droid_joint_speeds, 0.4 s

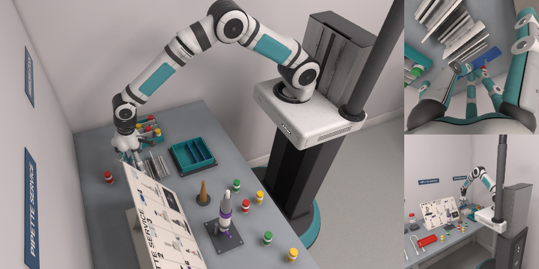R joints 5 47 83 0 42 -6, 712 -59 107, 13 -1 -99, 99 0 13, 2, tips 0 -7 146, 103 -33 137, 6 7 148, -6 7 148, -103 -33 138. Torso joints 712. Base. Camera 730 696 947, -27 -65 -71, -92 39 0

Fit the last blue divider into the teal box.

[0.02, -0.57, 1.22, 0.06, -1.46, -0.09, 1.00, 0.000, 0.000, 0.000, -0.021, 0.006, 0.012, -0.002, -0.001, -0.001, 0.000, 0.000, 0.000, 0.021, 0.006, 0.012, 0.000, 0.000, 0.000, 0.000]
